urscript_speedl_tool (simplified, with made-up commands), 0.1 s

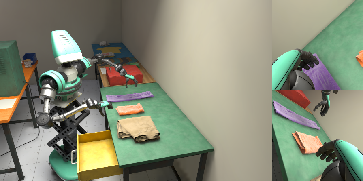R -234 903 1487, 27 93 24, 48 -35 81, 66, tips 15 6 124, 21 87 126, 4 87 125, -13 88 121, -27 89 109. L -38 870 1917, 7 100 1, -99 7 -13, 76, tips 15 -1 125, 21 -92 126, 4 -92 126, -12 -92 122, -27 -92 108. Base. Camera 1841, 0 43 90, 100 -1 0

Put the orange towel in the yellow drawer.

right: speedl(in_tool([-0.053, 0.176, 0.070, 0.07, -0.02, -0.37]), a=5)
right: rq_move(79)
right: set_thumb([0.000, 0.000, 0.000])
right: set_index([0.000, 0.000, 0.000])
right: set_middle([0.000, 0.000, 0.000])
right: set_ring([0.000, 0.000, 0.000])
right: set_little([0.000, 0.000, 0.000])
left: speedl(in_tool([-0.047, 0.007, 0.050, -0.08, 0.05, -0.15]), a=5)
left: rq_move(54)
left: set_thumb([0.000, 0.000, 0.000])
left: set_index([0.000, 0.000, 0.000])
left: set_middle([0.000, 0.000, 0.000])
left: set_ring([0.000, 0.000, 0.000])
left: set_little([0.000, 0.000, 0.000])
set_base([0.000, 0.000, 0.00])
